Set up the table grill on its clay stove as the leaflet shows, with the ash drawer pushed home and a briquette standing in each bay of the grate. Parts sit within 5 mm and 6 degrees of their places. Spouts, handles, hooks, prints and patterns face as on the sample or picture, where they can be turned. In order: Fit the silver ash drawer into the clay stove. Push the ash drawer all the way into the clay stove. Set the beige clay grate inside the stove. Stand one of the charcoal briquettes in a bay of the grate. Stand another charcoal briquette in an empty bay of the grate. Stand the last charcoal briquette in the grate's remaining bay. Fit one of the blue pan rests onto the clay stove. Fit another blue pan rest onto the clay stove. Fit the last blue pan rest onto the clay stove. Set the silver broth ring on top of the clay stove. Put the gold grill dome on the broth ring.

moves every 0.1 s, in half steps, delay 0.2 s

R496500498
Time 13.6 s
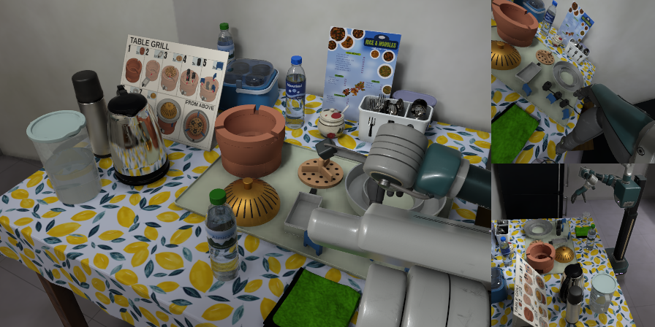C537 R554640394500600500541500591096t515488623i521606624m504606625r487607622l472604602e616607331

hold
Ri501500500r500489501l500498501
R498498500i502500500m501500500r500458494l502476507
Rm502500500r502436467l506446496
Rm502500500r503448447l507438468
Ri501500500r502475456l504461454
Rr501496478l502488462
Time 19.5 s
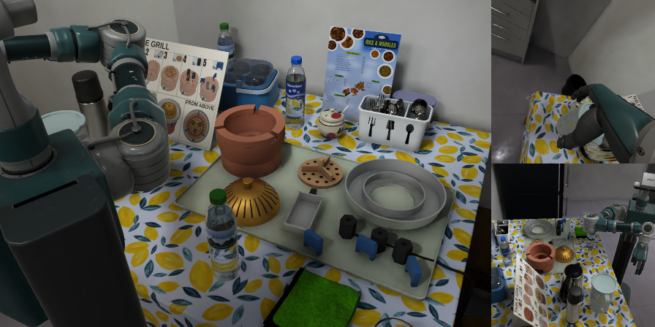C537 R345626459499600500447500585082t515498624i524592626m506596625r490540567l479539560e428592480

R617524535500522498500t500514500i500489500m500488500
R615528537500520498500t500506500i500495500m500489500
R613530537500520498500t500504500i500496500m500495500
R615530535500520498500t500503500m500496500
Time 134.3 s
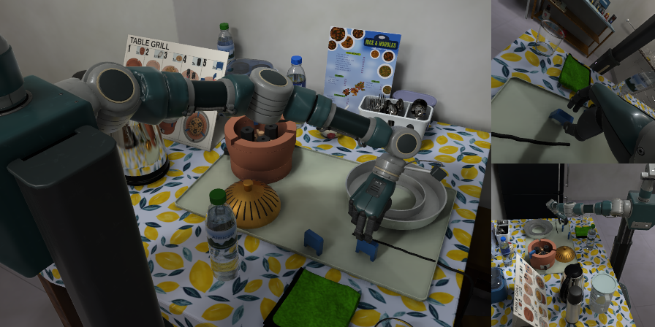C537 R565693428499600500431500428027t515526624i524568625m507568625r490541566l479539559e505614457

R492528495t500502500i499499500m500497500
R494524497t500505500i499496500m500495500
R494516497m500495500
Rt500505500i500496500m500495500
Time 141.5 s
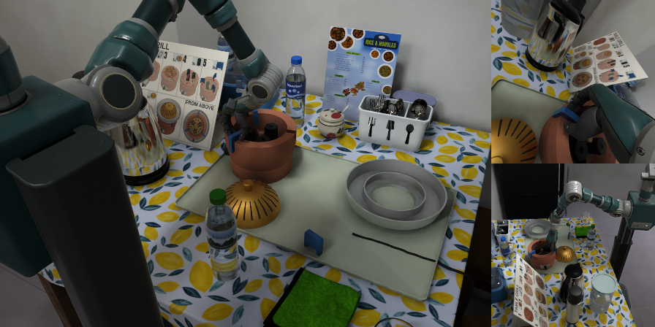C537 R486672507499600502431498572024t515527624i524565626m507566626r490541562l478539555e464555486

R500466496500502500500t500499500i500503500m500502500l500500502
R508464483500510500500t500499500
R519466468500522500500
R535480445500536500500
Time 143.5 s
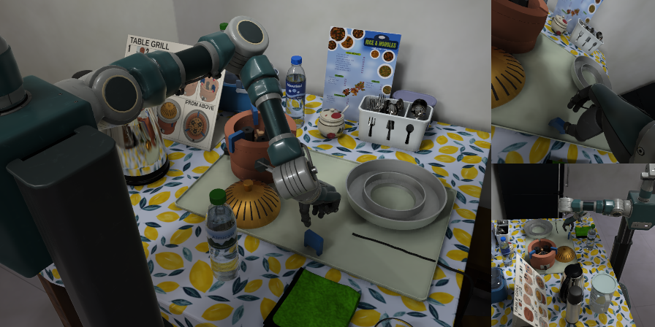C537 R532688436499600500569501572028t515525624i524568626m507568626r490540566l479539559e492594477

R498516498500502500500
R496512502500500500500
R498506500
hold
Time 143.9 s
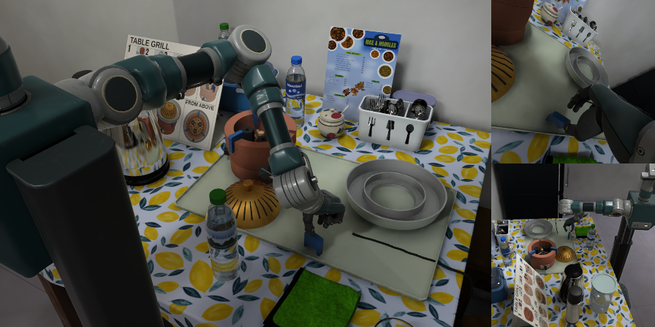C537 R534692433499600500574501568028t515525624i524568626m507568626r490540566l479539559e494599475

hold
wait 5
R494498503
hold
hold
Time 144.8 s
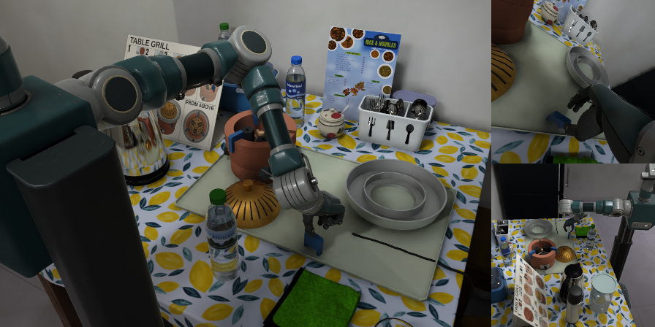C537 R534693433499600499574501568028t515525624i524568626m507568626r490540566l479539559e494599475

hold
R494506499
R490514499502502500500
R488522499
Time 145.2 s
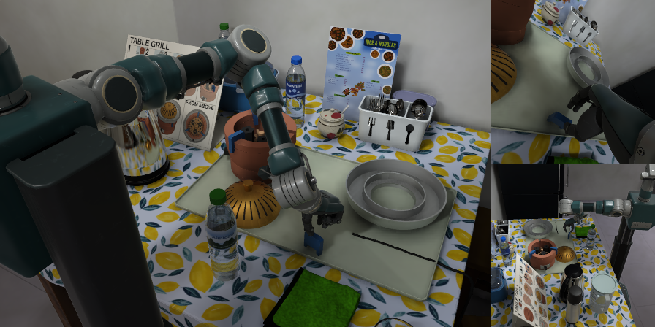C537 R534693434499600499574501568028t515525624i524568626m507568626r490540566l479539559e494598476

R490528499500502500500t500503500i500496499m500496499
R492524499t500505500i500493499m500494499
R496516500t500505500i500494500m500494500
Rt500505500i500496500m500495500
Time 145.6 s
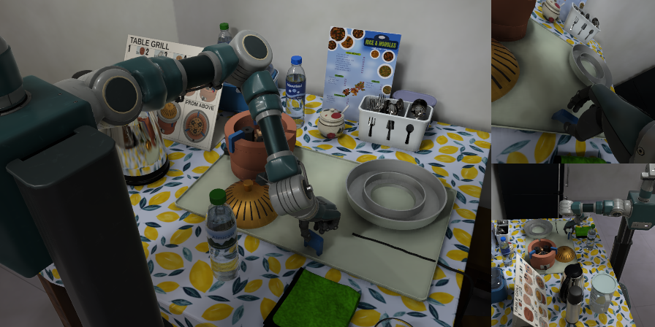C537 R532698434499600500575501567025t515526624i524566625m507566625r490540566l479539559e494601475

R498502500t500504500i500496500m500495500
Rt500504500i500495500m500495500
Rt500504500i500495500m500495500
Rt500501500i500499500m500499500
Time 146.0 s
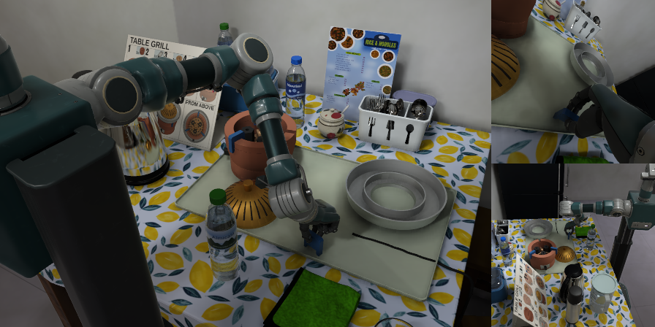C537 R532700434499600500575501567013t515532624i524560625m507560625r490540566l479539559e494602474

Rt501508498i499498499m499498499r500500499l500500499
R498498500t502515495i499495498m499495497r500500497l501500498
R498492500t502518494i498493497m499492496l501500497
R498484504i499492497r500500497
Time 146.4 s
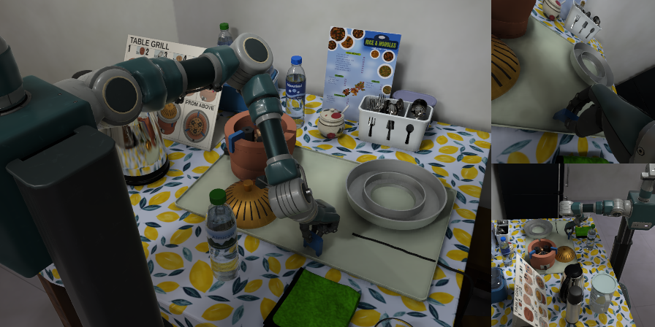C537 R532700434499600500575501567011t515533625i524558626m506558626r490540565l479539559e494602474

R497468514500498498500i498491497m500491496r500500497l501500497
R493452527500494498500t501517494i499491497
R493438550500490500500r500500497l500501498
R492432568500486500500r500500497l500500498
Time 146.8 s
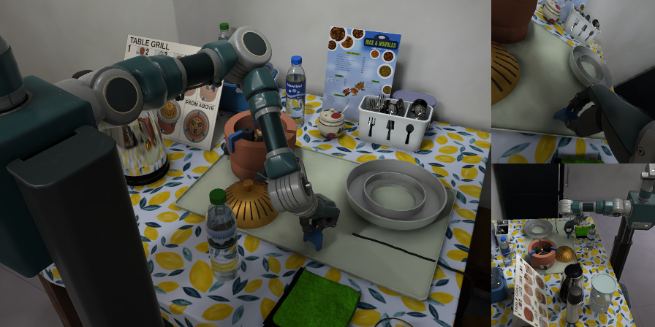C537 R532695436499600500574501567009t515534624i523558625m506558625r491540561l479539556e494599476

R490432583500484500500
R489436593500482500500r499501498l500501498
R489438599500482500500
R488440601500482500500
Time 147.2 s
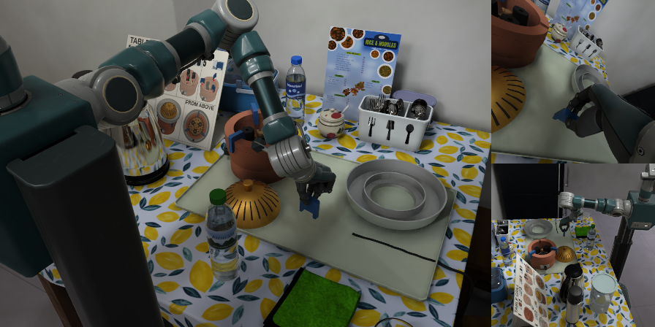C537 R530681452500600500566500575009t515534624i524558625m507558625r491540558l479539553e487582481

R488442601500484500500r500501499l500501499
R488444601502484500500
R486446603502482500500
R486450605500482500500r500501499l500501499
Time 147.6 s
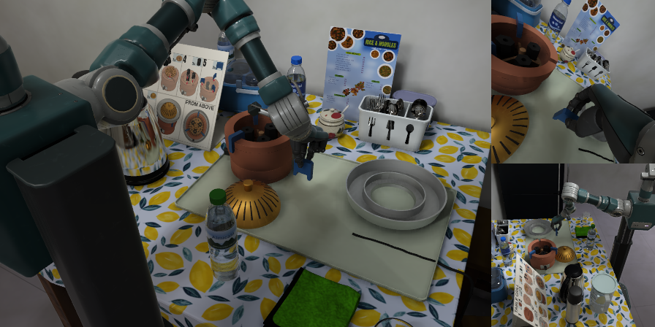C537 R528669474499600500556501583009t515534624i524558625m507558625r490541557l479541552e476562483

R486460607500482500500
R486470607502482500500
R487484597502484500500
R486496581500486500500
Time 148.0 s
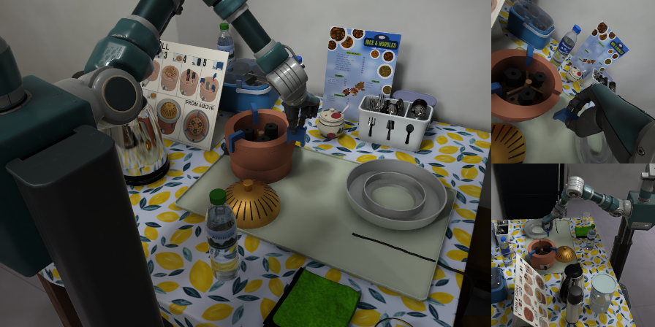C537 R526660497499600500544501590009t515534624i524558625m507558625r490542556l478542551e467550482

R489504557500490500500
R493506533502492500500e503516508
R497510512
R498512502
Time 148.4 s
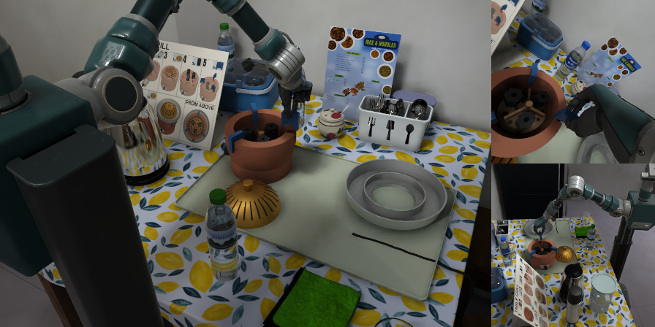C537 R524659513499600500536501593009t515534624i524558625m507558625r490542556l478542551e465548482

R498510498
hold
R498502496
hold
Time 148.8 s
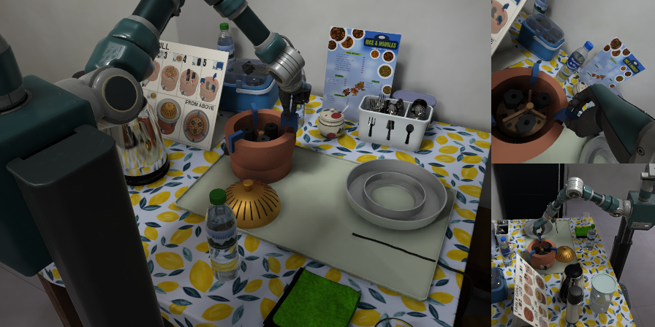C537 R523662515499600500534500594009t515534624i524558625m507558625r490542556l478542551e466551483

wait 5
R500498496
hold
hold
R500496498
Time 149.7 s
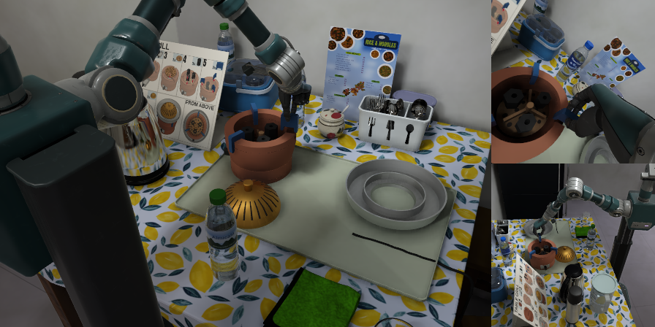C537 R524662514499600500534500594009t515534624i524558625m507558625r490542556l478542551e466551483

hold
R498498496
R498500496500502498500
R499504494502504496500
R499508494502504496500
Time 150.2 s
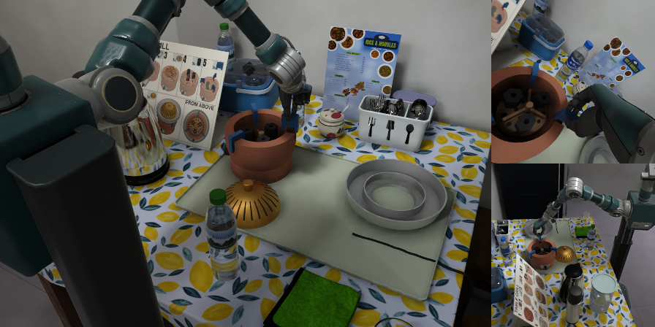C537 R524662514499600500535500594009t515534624i524558625m507558625r490542556l478542551e467551483

R501514492502506496500
R501518494
R498520496502502498500
R498520498
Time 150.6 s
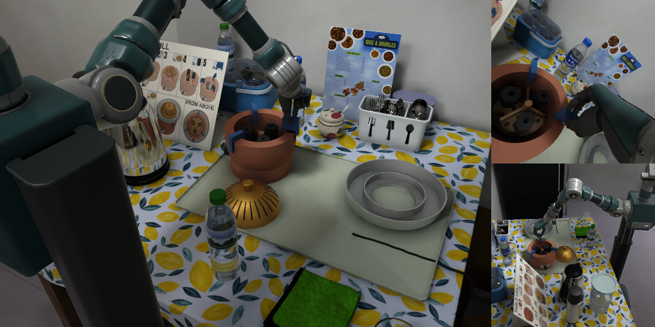C537 R524665513502600502538498592009t515534624i524558625m507558625r490542556l478542551e467552484

R498520498
R498524496
R498532496t502512497i498493498m499492497r500501500
R499534494t501503499i499497499m500497499r500501500
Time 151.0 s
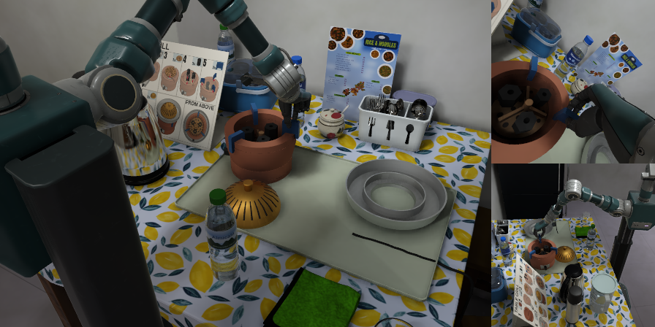C537 R524668514503600503538496592008t515535624i524558625m507558626r490542556l478542551e468555484

R497534490t500497501i500498499m500498499r500499500
Rt500494502i500497499m500497499r500499500
Rt500495501i500498499m500498498
Rt500496500i499500499m500500499
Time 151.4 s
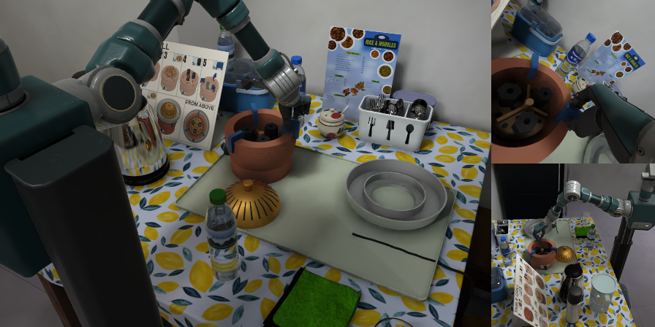C537 R524672514503600503538496592012t515536623i525562626m507562627r490542556l478542551e470557485

Rt500494500i499504499m500505499r500500501l500499501
Rt500494500i499505499m499505499r500498503
Rt500500501i500501500m499501500r500499506l501498505
R500496498m499498500
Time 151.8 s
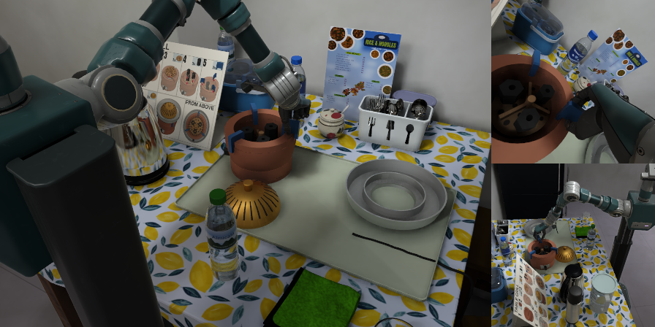C537 R524673513502600502538497592020t515530624i524564625m507564625r490542557l478541551e470558485

R500492498500498502500t500503500i500497500m500497500
R498488498498496502500i500497500m500497500
R498484496498496502500l500500501
R499482494498496502500m500499500
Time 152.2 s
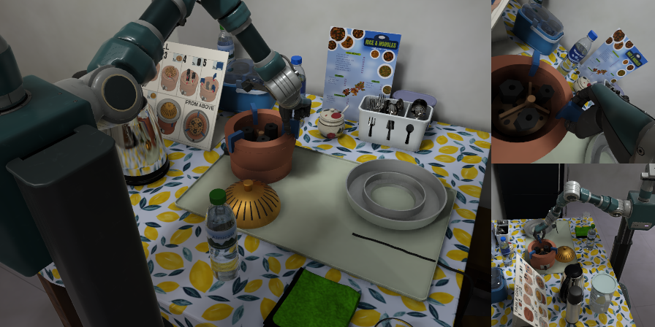C537 R524672513502600502537498593018t515531624i524564625m506564625r490541562l479540556e470557485

R498482496498496502500
R498486498498498502500
R498492498
R498496498
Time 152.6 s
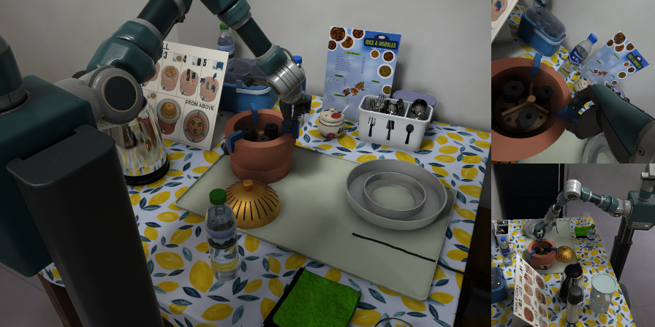C537 R524668513500600500535500594016t515531624i524563625m506563626r490541562l479540556e469555484

hold
Rt500501501i500497500m500497500r500499504l500499503
Rt500503501i500495500m500494500
Rt500504500i500495500
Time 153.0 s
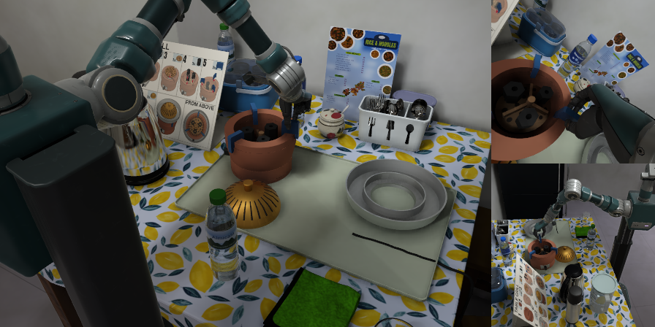C537 R524668513500600500535500594016t515531624i524563625m506563626r490541562l479540556e469554484

Rt500506500i500494500m500494500
Rt500505499i499498500m500498499
Rt501512496i499496498m500496497r500501498l501501499
Rt502518494i498493497m499493496r500500497l501501497
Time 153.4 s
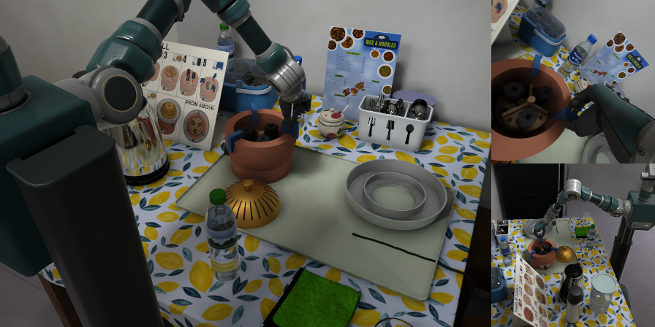C537 R524668513500600500535500594011t515532625i524558626m506558626r490540566l478539559e469554484

Rt502519493i498492496m499491495
Ri498490497m499490496r500500497
Rr500500497l500500498
Rl500500498
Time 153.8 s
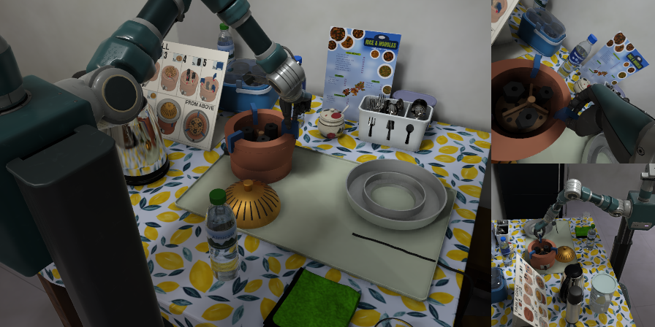C537 R524668513500600500535500594009t515535624i523559625m506558625r490540563l479540557e469554484

Rr500500497l500500498
Rr500500497l500501498
hold
Rr500501497l500501498
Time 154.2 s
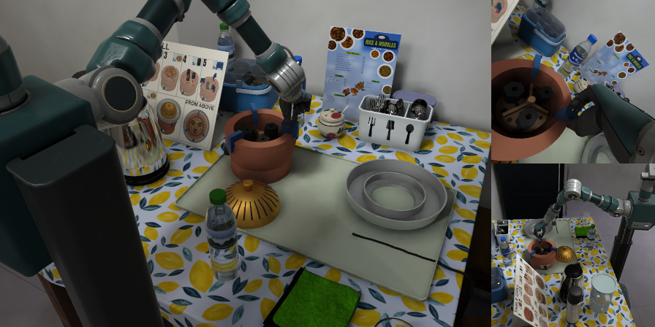C537 R524668513500600500535500594009t515534624i524558626m506558626r491540560l479540554e469554484

hold
hold
R500496498r499501499l500501499
R500494498502498500500
R500492500
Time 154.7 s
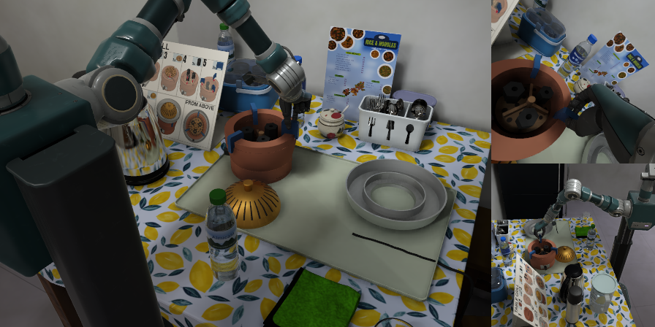C537 R524668513500600500535500594009t515534624i524558626m506558626r491541557l478541552e469554484

R498492500504498500500t501518494r500502499l500500499
R500492502504498498500
R500496502504500498500
hold
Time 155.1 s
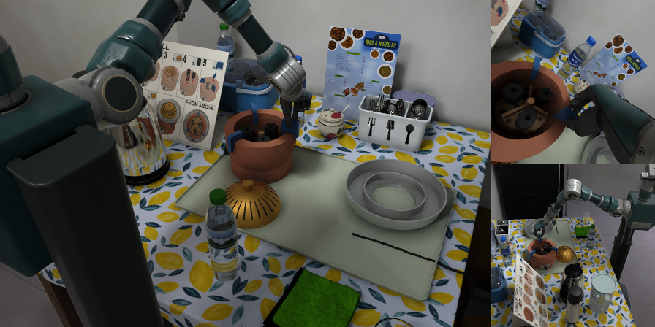C537 R524667513500600502534498594009t515534625i524558626m506558626r490543556l478542551e469554484

R498498500
hold
hold
hold
hold
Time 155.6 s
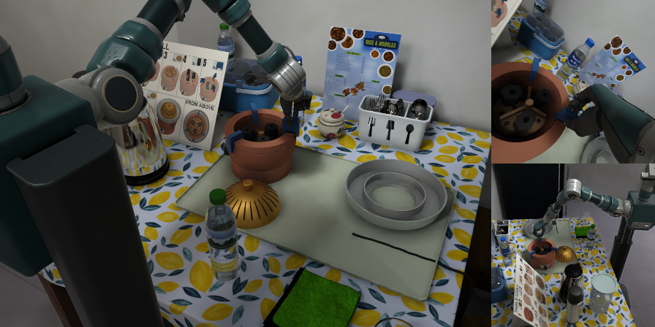C537 R524666514500600503534497594009t514534625i524558626m506558626r490543556l478542551e469554484

hold
R498500498
R498504498
R500506498
R500508500
R498510500
R498508498
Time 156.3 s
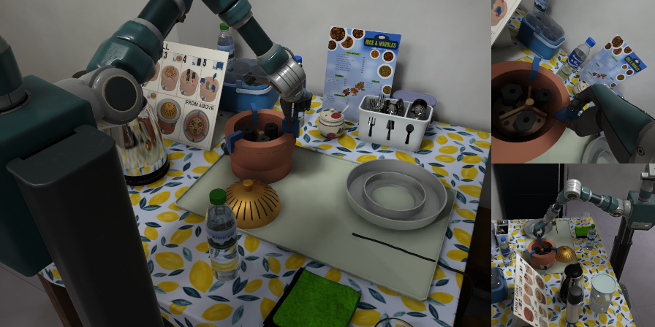C537 R525668514500600503534497594009t514534625i524558626m506558626r490543556l478542551e470555484

R498504496
hold
hold
hold
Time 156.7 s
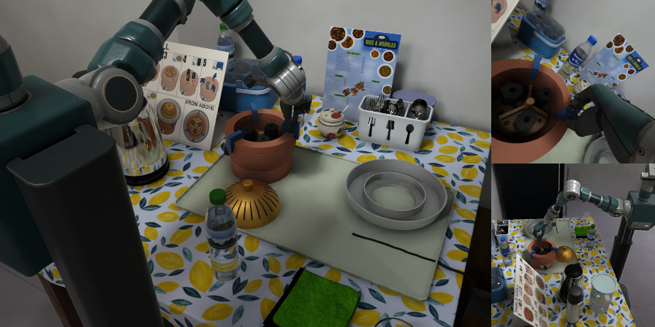C537 R524670514500600503534497594009t514534625i524558626m506558626r490543556l478542551e471556484

R500500498
R500504498
R498512498
R498516498t501513496i499493497m500493497
R498512496t500505499i500498499m500498499
R498508496t500499500i500501500m500501500
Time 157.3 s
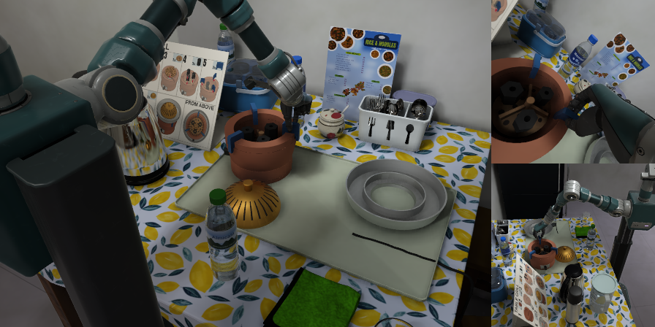C537 R525671514500600503534497594009t514534625i524558626m506558626r490543556l478542551e471557484

Rt500499500i500501500m500501500
Rt500498500i499502500m500501500
Rt500496500i499502500m500502499
Rt500493500i500506500m499505499r500499501l500499501
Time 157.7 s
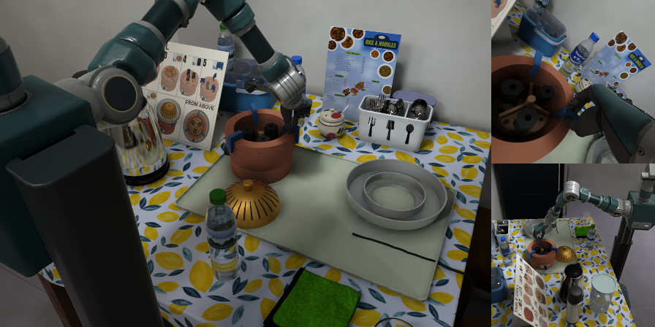C537 R525673514500600503534497594011t514534624i524560626m506560626r490543556l478542551e472558484

Rt500491500m500506499r500499502
Rt501491501m500504500r500498506l500499504
Rt501491501i500501500r500499504l501499503
Rt501491501r500498507l501499506
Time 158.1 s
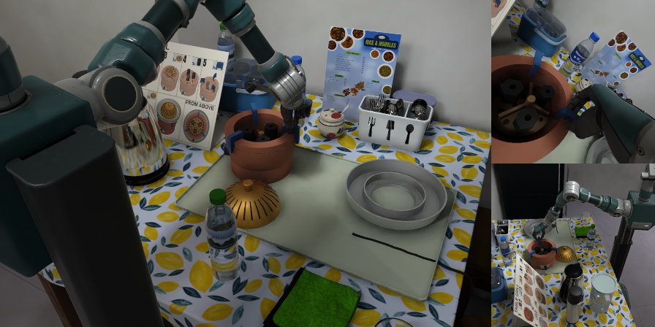C537 R525673514500600503534497594018t514532623i524565626m506565625r490542557l478541551e472559484

R496496496t501491501r500499505
R498490496l501499504
R503480494502502500500t500498501r500500502l500500502
R509474489500508500500t499500500i500504499m500504500
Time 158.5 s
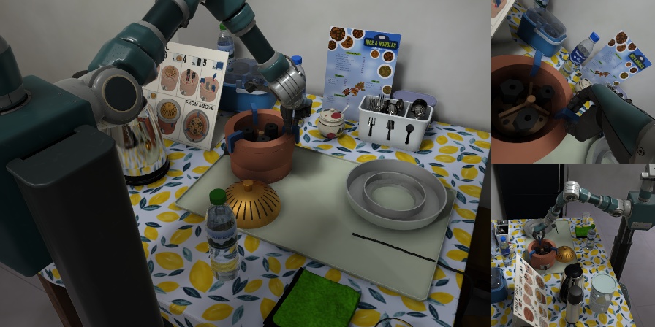C537 R525673514500600503534497594026t515525624i524566626m506566626r490540564l479540557e472558484

R527476474500520500500t500496500i500510500m500509500l500500501
R544484458500532500500t500490500i500515500m500514500e500504502
R566500438500546502500t500485500i500517500m500517500e514522503
R580518423498554502500t500487500i500513500m500513500
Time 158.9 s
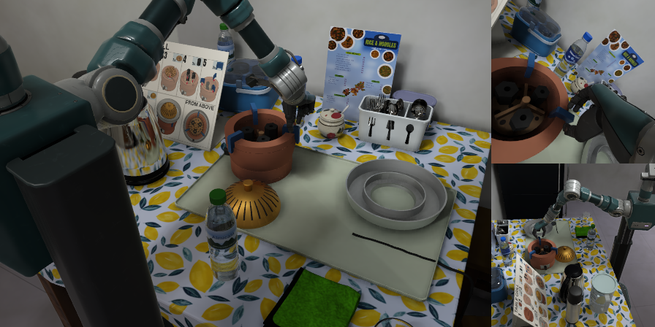C537 R528668512501600503541497591033t515522625i524570625m506570626r490540566l478539559e471556483

R586534416498556502500
R587542414500558500500
R585548414500558500500
R580552415498556502500
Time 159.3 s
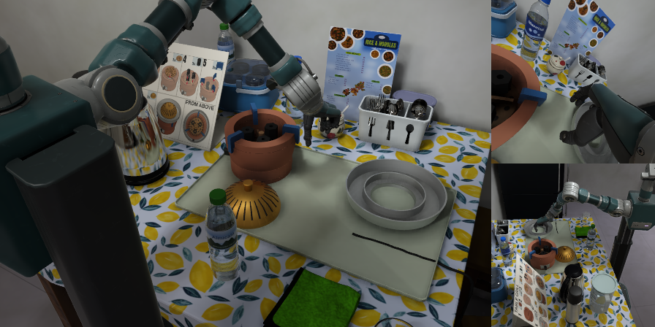C537 R544671496500600502571499570065t515507625i524587626m506587626r490540566l479539560e475562484

R569552424498550502500
R556548439500544500500
R538536457500534500500
R523524474500522500500
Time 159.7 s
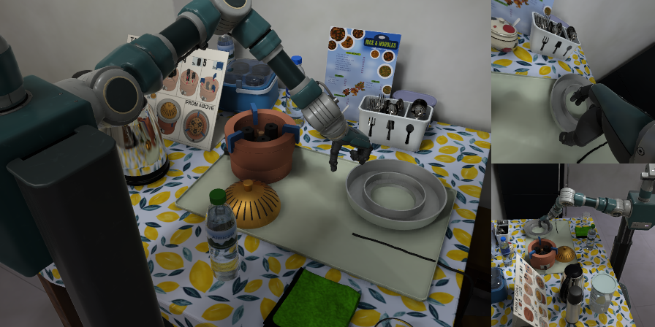C537 R561683479499600501594501535067t515506625i524588626m506587626r490540566l479539560e485575482

R509516487
R500516496
R496512500
R496506500
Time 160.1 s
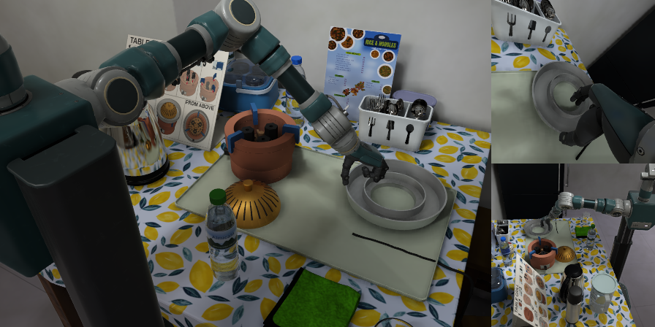C537 R568689472499600501598501518067t515506625i524588626m506587626r490540566l479539560e488583481

R496502500
hold
hold
hold
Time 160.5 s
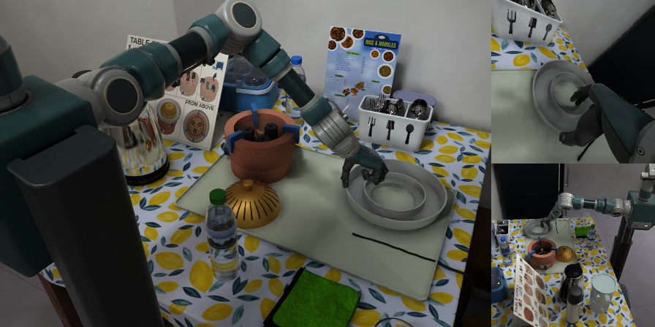C537 R568691472499600501598501518067t515506625i524588626m506587626r490540566l479539560e489584480

hold
hold
hold
R494498499
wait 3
R496506498
R496514498498502498500
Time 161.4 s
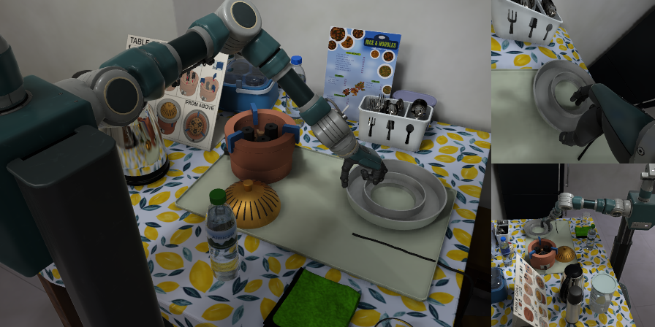C537 R567691472499600501598501518067t515506625i524588626m506587626r490540566l479539560e488584480

R496526496
R496534498
R496536498
R496534498
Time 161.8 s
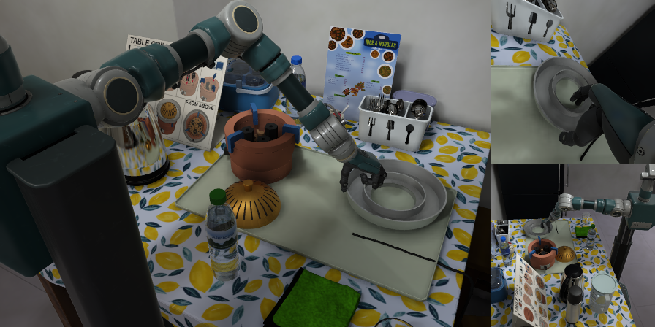C537 R567695472500600500598500518067t515506625i524588626m506587626r490540566l479539560e489586480

R496532498
R496528500t500503500i500499500m500497500
R496520500t500505500i500497500m500495500
R496512500
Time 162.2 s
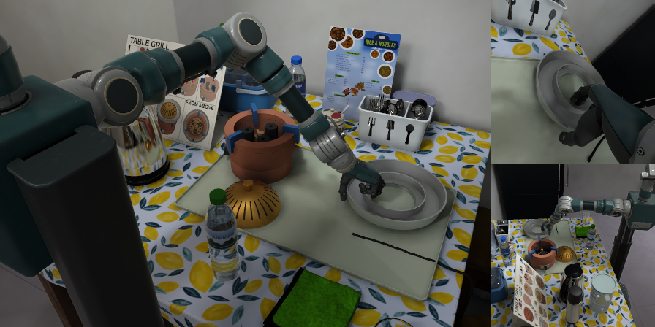C537 R567703471500600500598500518067t515506625i524588626m506587626r490540566l479539560e491592479

R496506500t500504500i500497500m500495500
Rt500504500i500497500m500495500
Rt500504500i500497500m500495500
Rt500504500i500496500m500498500
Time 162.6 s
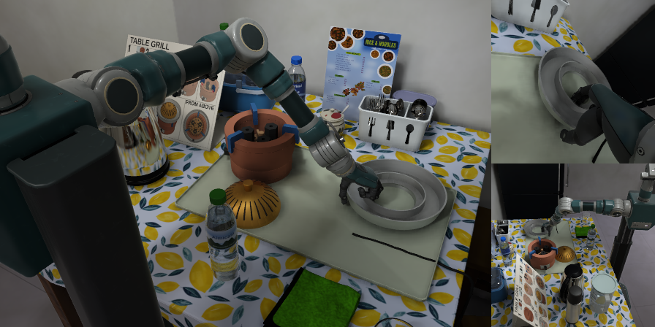C537 R567706472500600500598500518057t515511625i524585626m506581626r490540566l479539560e492595478

Rt500504500i500496500m500501500
Rt500504500i500496500
Rt500504500i500495500
Rt500499500i500495500
Rt500501500i500499500m500499500
R496492500498498498500t500513498i499494499m500493498r500500499l500500499
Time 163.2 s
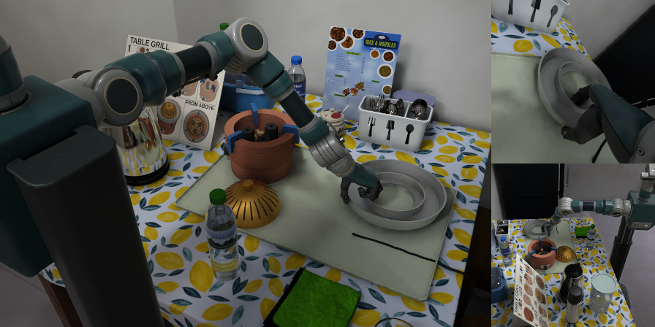C537 R567705472500600500598500518048t515516625i524578626m506580626r490540566l479539560e492595478

R496484498t502526495i499489498m500487497r500500497l501500497
R494470499501498494500t502532491i499484497m499485496
R490456499503496492500r500500497
R482438504503486490500t502530491i499481496m499483495r500500497l501500498
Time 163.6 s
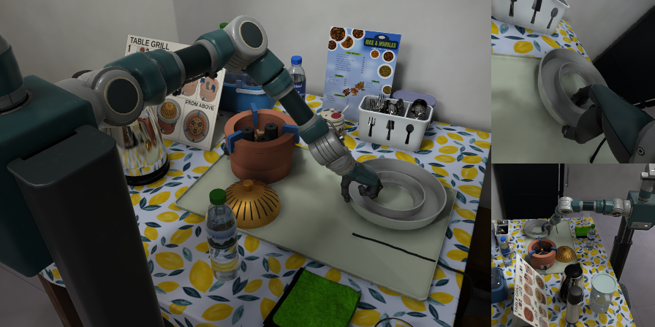C537 R567703472501600499598499519044t515519624i523578626m507578625r490540564l479539558e491594478

R471422507503478488500l500500498
R461414512503468488500r500500497l500500498
R450412515503460490500t503530491r500500497l500500498
R444412519505456492500
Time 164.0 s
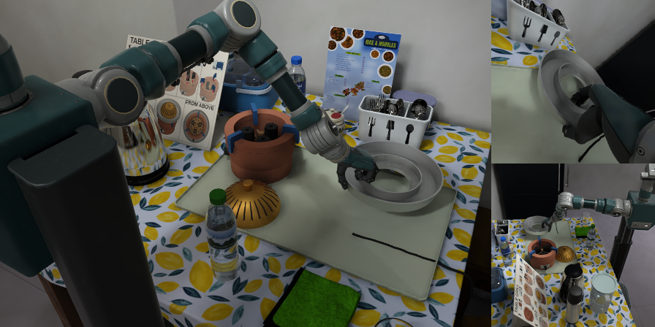C537 R563690473508600502595492530043t515520624i524577626m506578625r490540561l479539555e488583481

R438414518505456494500r500501497l500501498
R434422520502456496500
R427430525502454498500
R419440528502452498500r499501499l500501499
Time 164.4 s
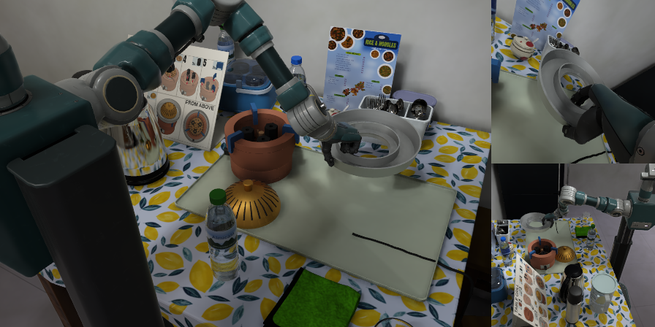C537 R551671477511599507580487558043t515520624i524577626m506578625r491540558l479540553e480569483

R413450528500452500500
R409464530500450500500
R404476533502450500500r500502499l500501499
R402488535502450500500
